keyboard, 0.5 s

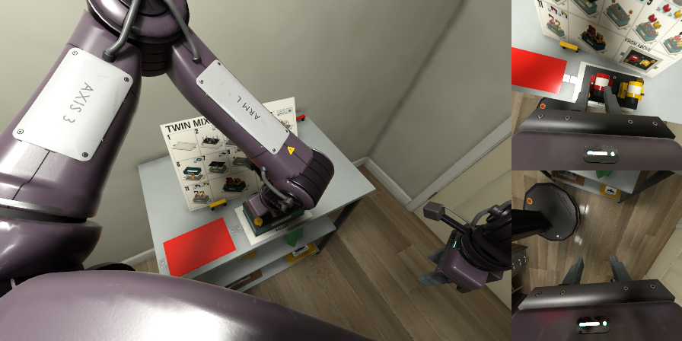R 372 501 111, 0 100 0, 69 0 73, 50. L 16 534 294, -18 90 39, 83 -7 56, 27. Base. Head 17 53. Camera 692, 0 80 60, 100 0 0

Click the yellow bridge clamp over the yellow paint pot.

L> a35 f5 w15 k2 q17 l9 x7
